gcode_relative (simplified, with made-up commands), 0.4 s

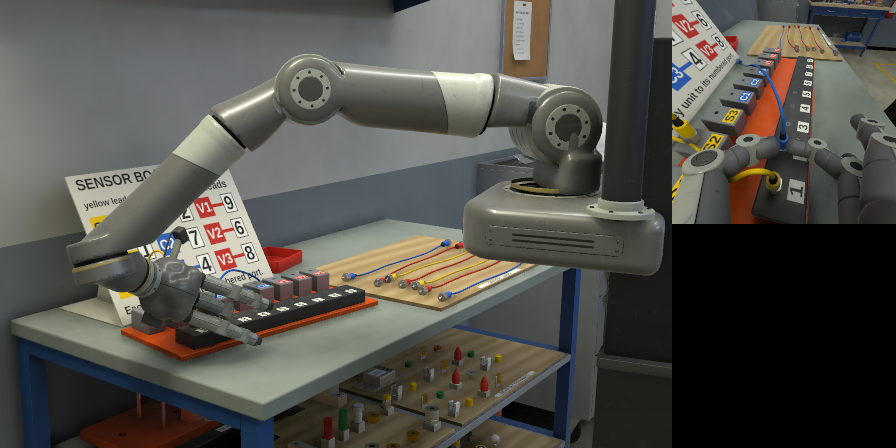R 597 136 57, -19 -84 -50, -98 22 0, 6, tips 0 -17 158, 30 95 176, 0 12 161, -30 95 176. Base. Camera -159 1385 506, 38 -90 -20, -92 -39 1

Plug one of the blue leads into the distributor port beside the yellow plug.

G91 G1 X0.0 Y0.0 Z0.0 A0.0 B0.0 C0.0 S24.6
M100 (thumb) 0.0 -17.0 5.6
M100 (index) 0.0 26.2 -16.6
M100 (middle) 0.0 26.6 8.2
M100 (ring) 0.0 26.5 -17.0
